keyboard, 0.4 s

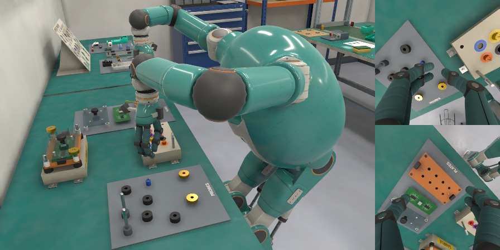R -185 407 1177, 0 100 0, 87 0 -49, 110, tips 0 -64 146, 12 63 147, -12 63 147. L -123 460 736, -3 100 -6, 41 6 91, 14, tips 0 16 145, 12 -15 146, -12 -15 147. Base. Camera 1347, -2 46 89, 100 5 0

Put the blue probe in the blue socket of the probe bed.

L> a9 f32 s43
